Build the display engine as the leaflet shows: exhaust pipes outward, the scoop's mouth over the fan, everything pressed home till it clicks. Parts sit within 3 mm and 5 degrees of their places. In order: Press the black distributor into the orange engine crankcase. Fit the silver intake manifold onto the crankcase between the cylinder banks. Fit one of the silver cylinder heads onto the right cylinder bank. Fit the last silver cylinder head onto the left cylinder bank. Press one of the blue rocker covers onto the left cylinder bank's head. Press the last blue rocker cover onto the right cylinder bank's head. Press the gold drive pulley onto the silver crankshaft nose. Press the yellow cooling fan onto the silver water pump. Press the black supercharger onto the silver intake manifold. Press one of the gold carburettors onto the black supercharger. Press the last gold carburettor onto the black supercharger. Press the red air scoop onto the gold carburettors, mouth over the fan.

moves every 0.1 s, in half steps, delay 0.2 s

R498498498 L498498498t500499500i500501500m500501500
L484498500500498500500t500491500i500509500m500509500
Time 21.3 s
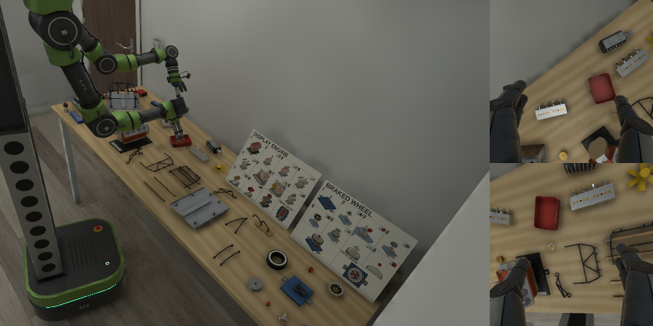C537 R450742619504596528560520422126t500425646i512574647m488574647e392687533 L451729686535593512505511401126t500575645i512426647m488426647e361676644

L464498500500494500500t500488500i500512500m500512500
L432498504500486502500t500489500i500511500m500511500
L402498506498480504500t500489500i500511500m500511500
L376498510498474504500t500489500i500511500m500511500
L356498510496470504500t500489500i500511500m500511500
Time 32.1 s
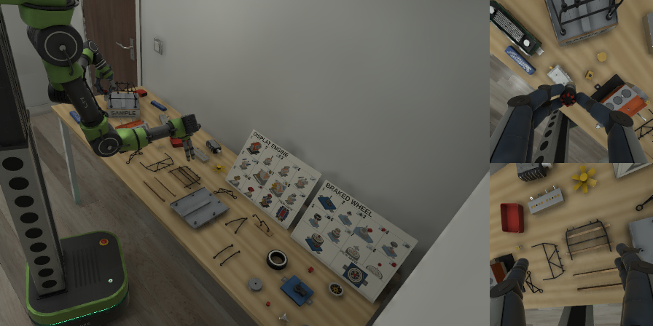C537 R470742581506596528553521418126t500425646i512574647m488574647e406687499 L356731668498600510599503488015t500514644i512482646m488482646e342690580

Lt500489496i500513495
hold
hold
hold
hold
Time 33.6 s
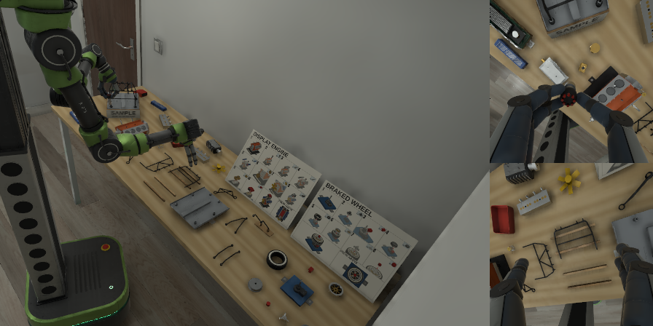C537 R472742577507596527552520417126t500425646i512574647m488574647e407687496 L359732666498600509599503487015t500515645i512482646m488483646e343690578

L602506480
L626510474498502502500
L640512472498502502500
L646520470
L640528472498502500500
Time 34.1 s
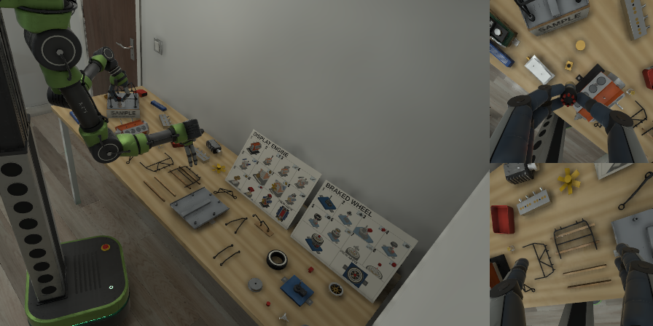C537 R472742577507596527552520417126t500425646i512574647m488574647e407687496 L375734663497600508599504486015t500515645i512482646m488483646e342690577

L610536478
L574538484
L536534492t500489496i500511496
L512526496
L502516498
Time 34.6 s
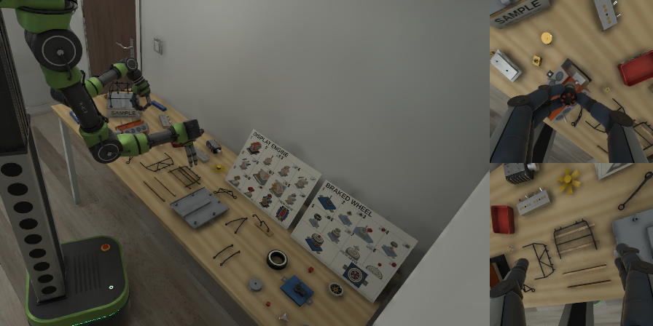C537 R472742577507596527552520417126t500425646i512574647m488574647e407687496 L403741658495600507599506485015t500515645i512482646m488483646e343691583

L498508498
hold
hold
L498500498
hold
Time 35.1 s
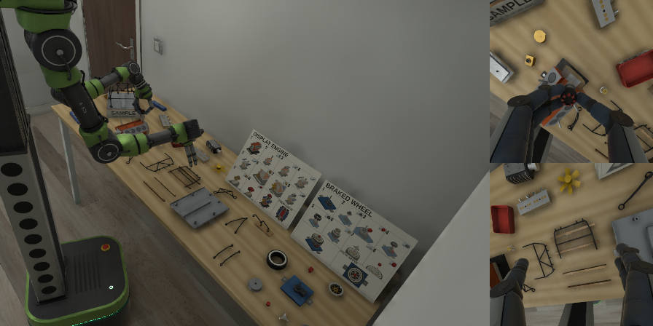C537 R472742577507596527552520417126t500425646i512574647m488574647e407687496 L404744658496600507599505485015t500515645i512482646m488483646e343691583

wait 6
L498500500
L498504502
L498506502
L498506500
L498504498
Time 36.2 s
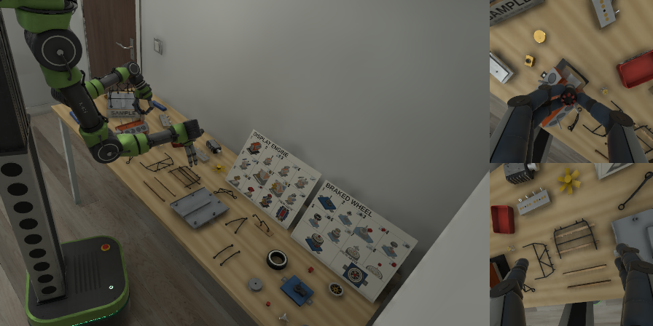C537 R472742577507596527552520417126t500425646i512574647m488574647e407687496 L404745658496600507599505485015t500515645i512482646m488483646e343691583

L498504498
L498508498
L498510498
L498512498
L498512498
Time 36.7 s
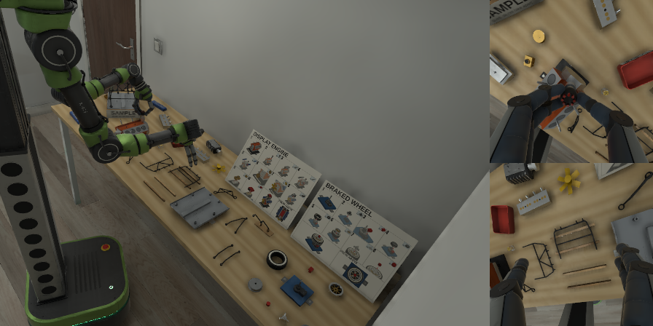C537 R472742577507596527552520417126t500425646i512574647m488574647e407687496 L404747658496600507599505485015t500515645i512482646m488483646e343691583

L498512498
L498512498
hold
hold
hold
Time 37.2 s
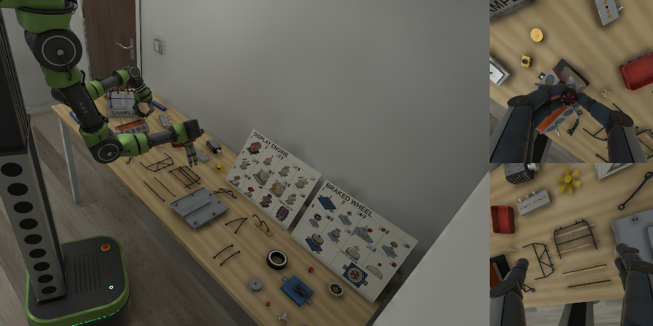C537 R472742577507596527552520417126t500425646i512574647m488574647e407687496 L404749658496600507599505485015t500515645i512482646m488483646e343691583

hold
L498508500t500486495i500514495m500513495
L498512500t500479490i500520492m500519492
L498518498t500478489i500520491m500520491
L496522498t500477489
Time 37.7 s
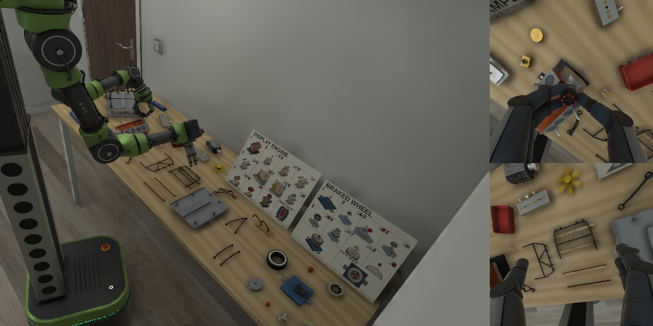C537 R472742576507596527552520417126t500425646i512574647m488574647e407687496 L404749658496600507599505485015t500515645i512483646m488483645e343691583

L496526498m500519492
L496526498t500476487i500518493m500518493
hold
hold
hold
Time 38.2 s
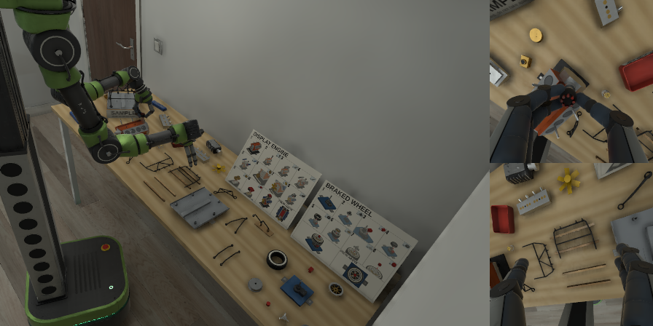C537 R472742576507596528552520417126t500425646i512574647m488574647e407687496 L404750658497600508599505485014t500513643i512482645m488482645e344690584

L494510500
L494498500
L494494500
L496490500
hold
hold
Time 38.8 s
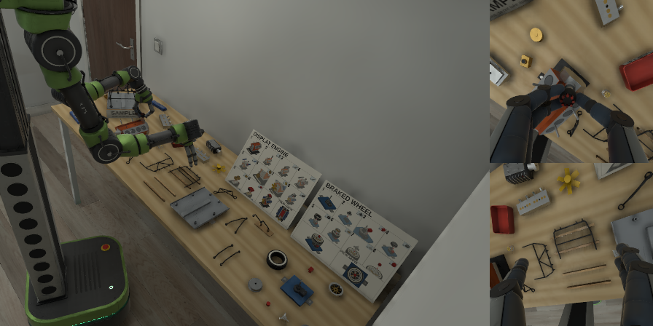C537 R472742577507596527552520417126t500425646i512574647m488574647e407687496 L404750658496600507599505485014t500513643i512482645m488482645e343691583

L496492500
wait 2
L496494500t500487495i500510497m500509497
L496498500t500499500i500501500m500501500
Lt500501500i500499500m500499500
Lt500502500i500497500m500497500
